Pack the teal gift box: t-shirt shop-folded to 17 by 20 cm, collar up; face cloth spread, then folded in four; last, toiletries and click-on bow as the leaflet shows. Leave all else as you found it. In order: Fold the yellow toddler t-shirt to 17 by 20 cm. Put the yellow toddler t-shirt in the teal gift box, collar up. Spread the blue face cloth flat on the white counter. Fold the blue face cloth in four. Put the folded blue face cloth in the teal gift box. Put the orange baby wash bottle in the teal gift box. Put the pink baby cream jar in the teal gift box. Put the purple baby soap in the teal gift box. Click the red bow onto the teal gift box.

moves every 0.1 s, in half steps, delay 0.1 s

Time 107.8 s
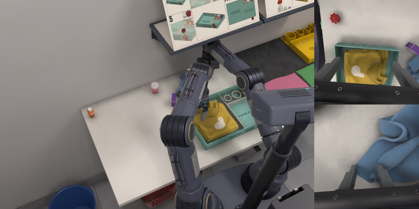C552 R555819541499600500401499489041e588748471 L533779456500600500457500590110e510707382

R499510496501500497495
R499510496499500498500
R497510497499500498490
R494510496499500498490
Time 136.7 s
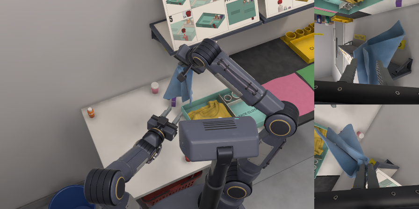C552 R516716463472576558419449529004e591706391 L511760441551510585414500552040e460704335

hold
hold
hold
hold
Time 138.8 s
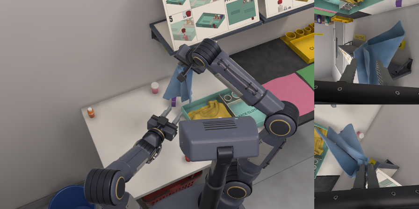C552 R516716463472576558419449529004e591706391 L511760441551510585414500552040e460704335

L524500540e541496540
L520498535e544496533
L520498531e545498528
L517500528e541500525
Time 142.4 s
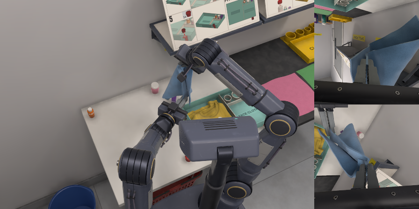C552 R516716463472576558419449529004e591706391 L521761459551510585414500552003e480704350

hold
hold
hold
hold
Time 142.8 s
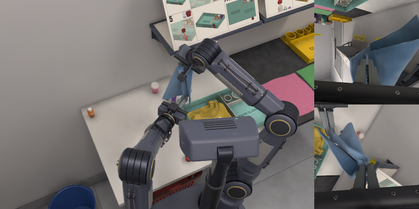C552 R516716463472576558419449529004e591706391 L521761459551510585414500552003e480704350

hold
hold
hold
R497500497499498498500 L485494493496500506500
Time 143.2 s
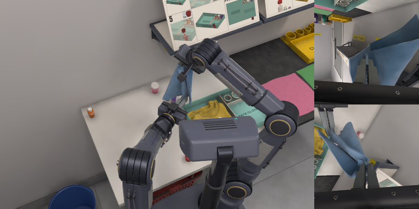C552 R516716463472576558419449529004e591706391 L521761459551510585414500552003e480704350

R495500498500494494500 L471490490492502514500
R493502498499492492500 L464486488491502516500
R491504499500492494500 L464488488491502516500
R492506501500492494500 L462488491489502517500
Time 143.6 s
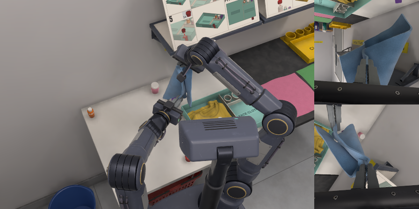C552 R515716464473578556416452526004e589706392 L515759457551520584415495553003e474703345

R490506502500492494500 L462488491488502515500
R488506502499492492500 L460488491490502514500
R488506502499492492500 L459486492491502516500
R488508502500492494500 L459486494491504516500
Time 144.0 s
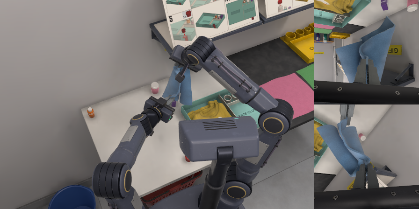C552 R512718465474580554412457521004e586705393 L506756456549532581417490554003e464703339

R487508500500492494500 L459486494492504518500
R485510501498490490500 L459488492491504521500
R482510503498488488500 L453486494488504524500
R481512505498486490500 L450486497488504526500
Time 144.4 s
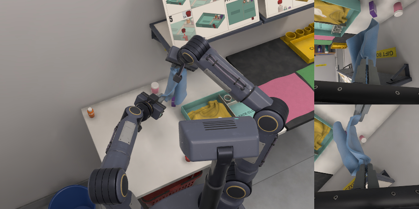C552 R509720465475582552408463515004e582705394 L497753454546544577420483558003e462704335

R479516506498486490500 L450486497488504526500
R477516506498486488500 L448484498488504526500
R474516505496486489500 L446484499488504526500
R475520507497486491500 L444484499488504526500
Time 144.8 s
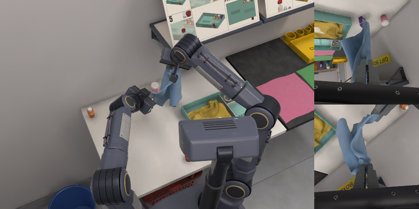C552 R504724467477585547404471506004e576705397 L485750454538559571426474562003e464703335

R473520508498486490500 L445486501488504526500
R475518507498486490500 L447488501488504526500
R475518507498488490500 L446490499489504523500e520498525
R475518507498486490500 L448490498489504523500
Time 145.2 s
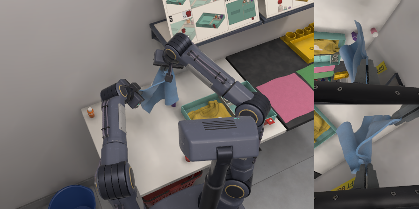C552 R498729470479588543402478497004e570705400 L473747455528572564434466567003e467703339

R474518505498486490500 L448490498490502525500
R477518506497486493500 L449492500492502524500
R477518506497486493500 L449494500491502522500
R476518505499486492500 L451494499491502522500
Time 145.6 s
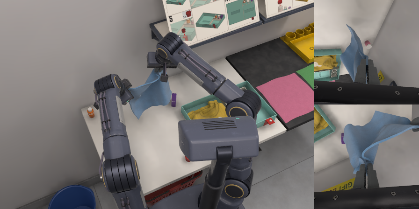C552 R492733471481590539402485487004e563706403 L461746455516580558442460571003e470703344

R476518505499486492500 L448494498492502524500
R477520506499484492500 L448494498492500524500
R475520507499484492500 L448494498492500524500
R474520505499486492500 L448496498492502524500
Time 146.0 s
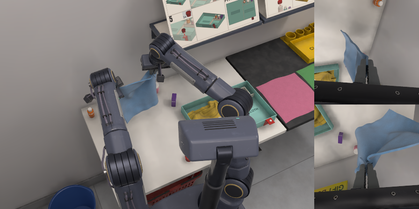C552 R487738473482592536403491476004e557708406 L450745455502586552450456574003e471704349

R476518505497486493500 L451496499491502522500
R486510503 L471498498494500513500
L493498498500500504500
R502498495
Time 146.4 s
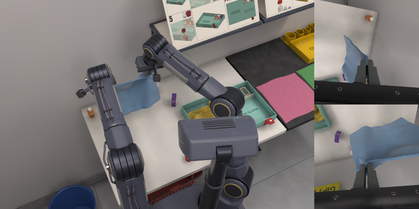C552 R482741475484593533405494469004e552710409 L441745455491588547456454577003e472704354

hold
hold
hold
L502500499
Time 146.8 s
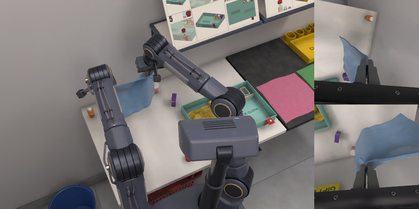C552 R483741474483593534405494469004e552710409 L441744455491587548456454577003e472704353

R499498498
hold
L502498499
hold
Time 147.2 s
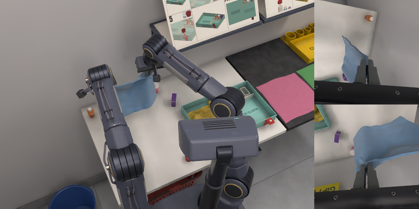C552 R482741474483593534405494469004e552710409 L441745455491587548456454577003e472704353

hold
hold
hold
hold
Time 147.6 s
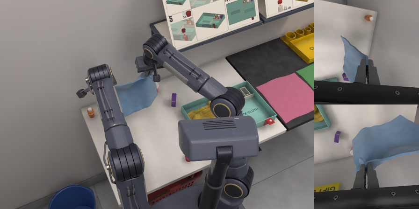C552 R482741474483593534405494469004e552710409 L442745455491587548456454577003e473704354

hold
hold
hold
hold
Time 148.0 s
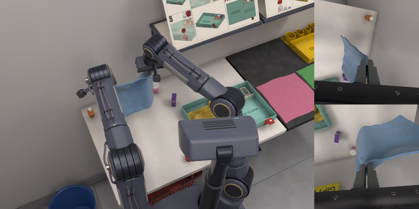C552 R482741474483593534405494469004e552710409 L442745455491587548456454577003e473704354

hold
hold
hold
hold
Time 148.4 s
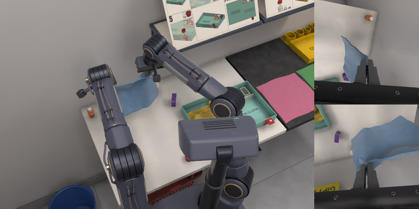C552 R482741474483593534405494469004e552710409 L442745455491587548456454577003e473704354

hold
hold
hold
hold
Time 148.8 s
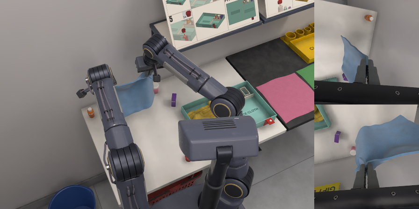C552 R482741474483593534405494469004e552710409 L442745455491587548456454577003e473704354

hold
hold
hold
hold
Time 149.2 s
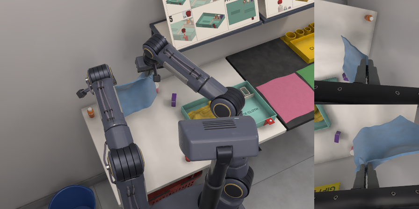C552 R482741474483593534405494469004e552710409 L442745455491587548456454577003e473704354

hold
hold
hold
hold
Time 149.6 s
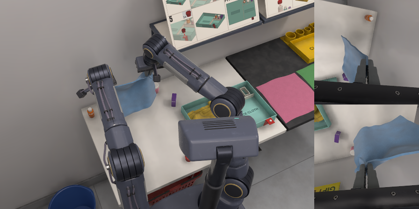C552 R482741474483593534405494469004e552710409 L442745455491587548456454577003e473704354

hold
R491518522499496496500 L489518521499500503500e511508534
R481540546498494494500 L476536545498500505500
R481552546498492494500 L476548545498500505500
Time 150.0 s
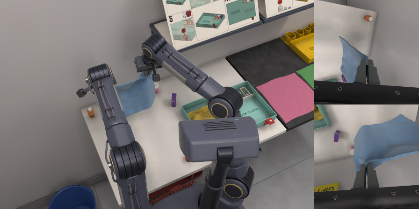C552 R481743477484593532405495468004e550711411 L440747458490588547456454577003e473705356

R489548523499494496500 L486544525500502504500
R499548503500496500500 L498544505
R505548490500498500500 L502546493
R511542479 L510542481
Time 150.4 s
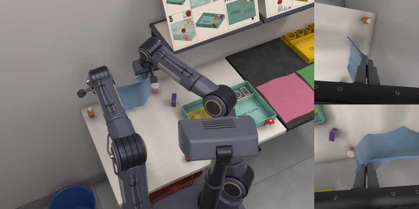C552 R479755482485594531407497465004e547714415 L437758463488588546458453578003e474707364

R516536468497500499500 L513532472503500501500
R521532458495500498500 L520528461
R521532454495498498500 L521530454503500501500
R521536454495498498500 L523534453503500501500e507490455
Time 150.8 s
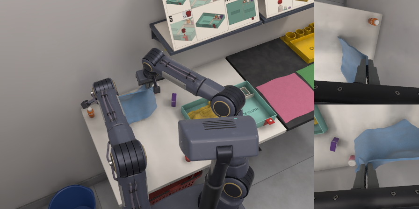C552 R482763475486595529406497465004e552711412 L440766457488587548458452577003e474705357

R523544453494500496500 L523540453503500503500
R524550450492500496500 L522546451503500503500
R524552450492500496500 L520550452503500503500
R524556449492500496500 L522554451505498502500
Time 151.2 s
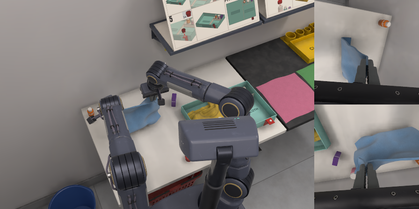C552 R487774465488596524406497465004e558708408 L445775447486586550459449576003e475703346

R524558450492498496500 L524556450
R524560450492498496500 L524556450503500501500
R523562453492500495500 L523558453503500503500
R523562453490500495500 L521558454505500502500e517498487
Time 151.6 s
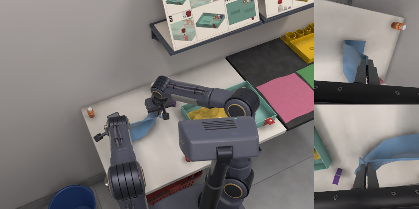C552 R492787454491598519406498465004e562707406 L450788437485584552459447574003e474702339

R523562453490500495500 L522558456505500502500
R522558456490500495500 L521554458
R520556456490500495500 L519554459503500503500
R519554459490500495500 L518550461505500502500
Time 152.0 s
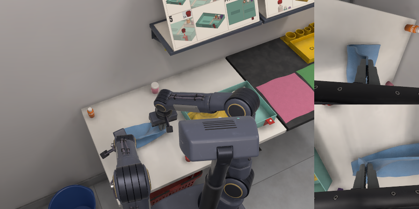C552 R497801445495599511406499465004e562707406 L454801427483582555459444572003e478702337

R518552461492498495500 L518548461505500502500
R516548464492498496500 L516544464
R515542467492500496500 L514538469503500501500
R515534471492500496500 L514530474504500500500
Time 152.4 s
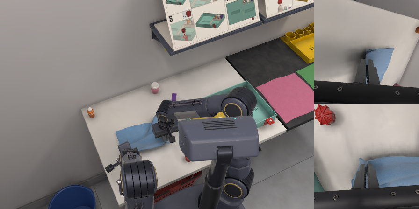C552 R500812437498600505406499465004e560708407 L458811420482580557460441570003e482702340

R512526476495500498500 L511524477504500500500
R509522479495500498500 L508518482503500501500
R508516482 L507514485
R505508490 L505508490501500502500
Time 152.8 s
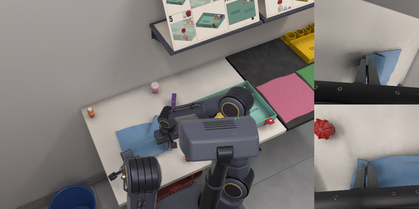C552 R503818432500600500406500465004e558708409 L460816415482579559460439569003e485703343

hold
hold
hold
hold
R501492487500498500500 L502490489495500498500
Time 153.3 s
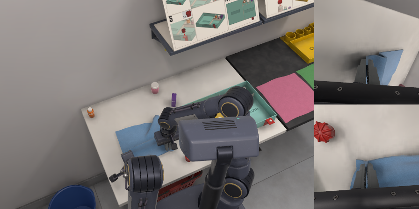C552 R503819431500600500406500465004e558708409 L460817415481579559461439569003e486703344

R502484476500496500500 L502484476487500494500
R501484470500494500500 L501484470485502493500
R501490470499494498500 L501490470485502493500
R503496469499494498500 L503498467482502492500
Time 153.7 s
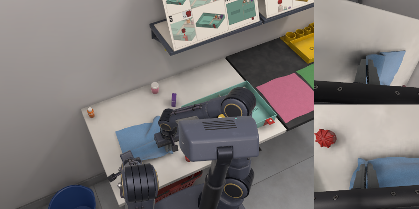C552 R503816427499600500407500463004e560707407 L461815411484583553459446573003e482702336

R505498466500492500500 L504502464482502492500
R505502466500492500500 L502502465485502493500
R503504469500494500500 L503502467485502493500
R503506473500496500500 L502504471487502494500
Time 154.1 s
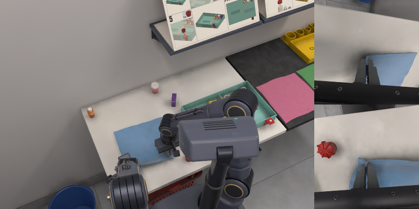C552 R504816421500600500409500458004e561707405 L461815404490590542457458580003e476702329

R502506478 L502506478490502497500
R502510482 L501510480492500496500
R503510484 L503512484494500496500
R501506491 L500508489495500498500
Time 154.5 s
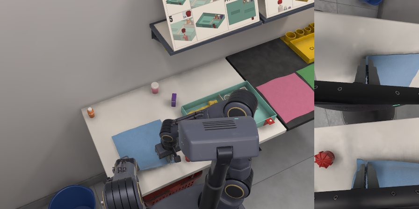C552 R504818416500600500410500457004e560706404 L461816399494593535457466583003e472702327

hold
R502500499 L502498499
hold
hold
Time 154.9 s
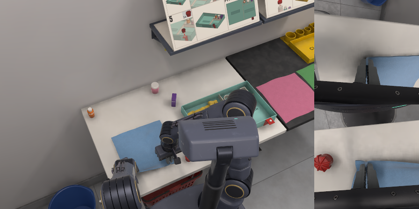C552 R504819415500600500410500457004e560706403 L461818397495594533456468584003e471702328

R502504499
R502510499500500500510 L501498497500500500510
R504508499500500500505 L501500497500500500505
R506502500500500500510 L501500497500500500508
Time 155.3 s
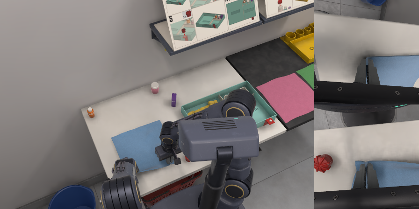C552 R504820415500600500410500457004e559707404 L461817397495594533456468584003e471702328

R509504501 L501498497
R508504504500500500506 L503498497500500500513
R510502503 L503498497
R509502501500500500507 L503498497500500500511
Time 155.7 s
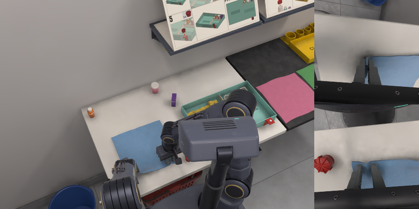C552 R505820415500600500410500457020e560706404 L461817397495594533456468584010e471702327

R507504502
R507504502500500500506 L502500495500500500505
R510502503
R509502501 L503496497
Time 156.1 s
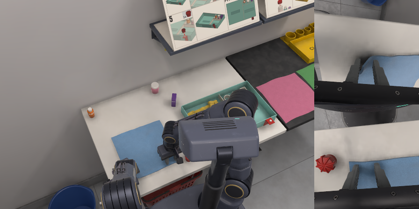C552 R506820416500600500410500457032e561706404 L462817396495594533456468584026e472703327

L504490492
R504500500 L505482490497500499504
R503484501 L507474489490500497500
R501466502 L505466492486498497500
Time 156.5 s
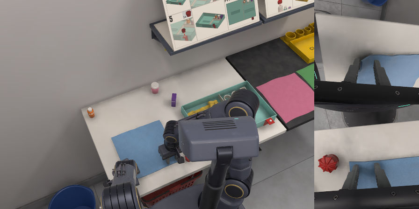C552 R507820416500600500410500457032e562706404 L462815395495594533456469584030e472703323

R498456501 L504462492486496497500e532502484
R498460501 L504464492487496499500e541502491
R500476500 L502478495e525500497
L501492497497500499503e506500500
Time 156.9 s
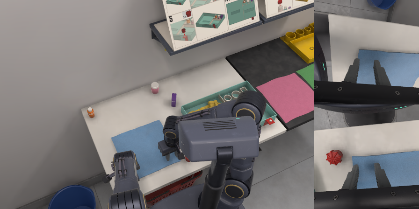C552 R507812417500600500410500457033e568706401 L463808394497597523454478586030e478704319

hold
hold
hold
hold
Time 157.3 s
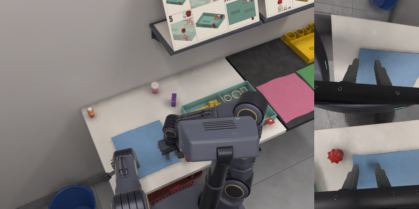C552 R507811417500600500410500457033e568705401 L463807393497598522454480586033e478704319

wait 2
R492490520500500500503 L507494506497486499500
R481482541 L512490510495472498503
R477480547 L514488514494468496500
R478480544 L516488513496468495504
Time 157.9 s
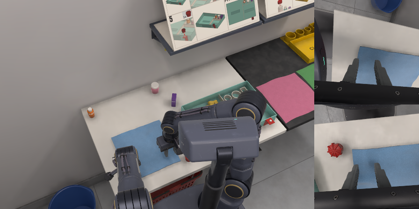C552 R505809421500600499410500457036e567706403 L464806395496598519445482581033e481703321

R477480543 L516488513496468495500
R479482542502500499504 L517490511494468496500
R479486540 L517492511493468494500
R479486540 L517492511495468493504
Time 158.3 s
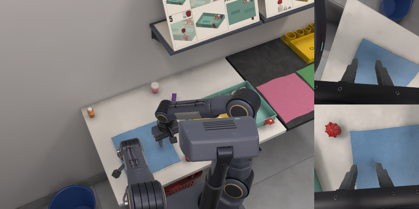C552 R500805431500600500410500457040e563707406 L468804398495599514426487566037e489703326

R478488538 L517492511496468495500
R479490536 L519494510494468496500
R481494535 L521496509494468496500
R478496534501500502503 L522498507494468496500
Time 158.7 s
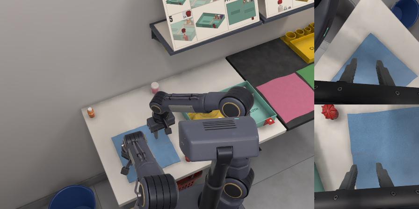C552 R495803440500600500410500457040e558709409 L471802401496600509412492546041e497704332

R477498530 L522498507497468497500
R476498526 L522500507499468496500e540512517
R471498526 L522500507499466496500e539514518
R469500524 L522500507499466496500e525508514
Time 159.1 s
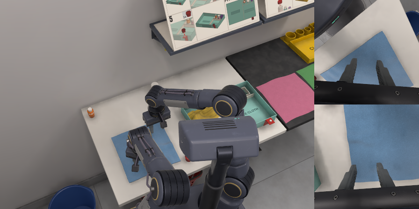C552 R490802447500600500410500457043e553711413 L476802403497600505403496523041e505707336

R465500520 L522500509497466497500e508502510
R463500516 L522502509497466499500e502502510
R459502515 L524502506499466498500e501502508
R457502512 L524502508499466496500e499500509
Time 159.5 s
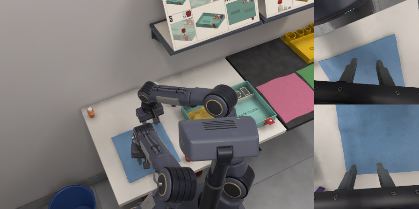C552 R482802452500600500410500457043e546715416 L481803405497600502400498497041e508708339

R455504510 L524504508499466496500e499500513
R454506509 L524506508497466499500e500500513
R453506507 L526506507499466498500e500502513
R457508505 L524506506499468496500e500502511
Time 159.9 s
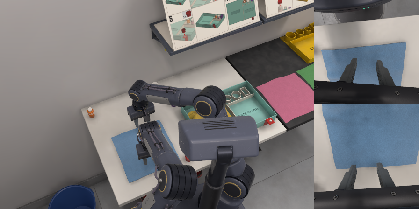C552 R473804455500600500410500457043e538719419 L486804407499600501404499471041e509708341

R473504502 L514504503499480498500e499500509
Le500500504
hold
hold
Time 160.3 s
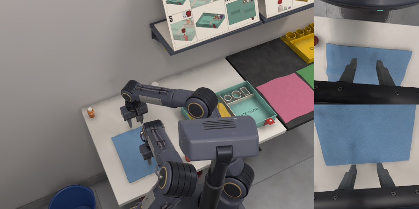C552 R466805455500600500410500457043e532722420 L489805408500600500410500457041e509708342

hold
hold
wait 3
R498528501 L497526493500502500500
R497554503500502500500 L494554489
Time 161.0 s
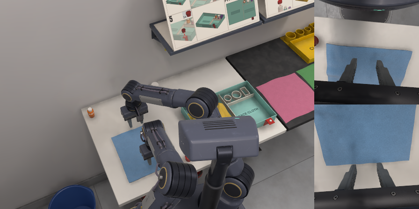C552 R466805456499600500410500457043e533722420 L489805408500600500410500457041e509708342

R499560503 L492558490500502500500
R500544500500502500500 L495544493
R499532498 L498532494
R499524498 L499524498
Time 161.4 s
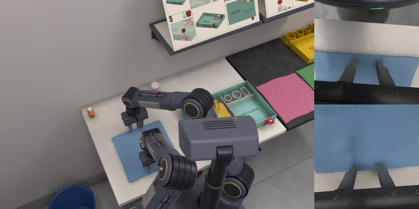C552 R466817456500600500409500459043e529726422 L488817406500600500409500458041e509709348

R502518499 L499516498
R502512499 L501510497
hold
L502504499
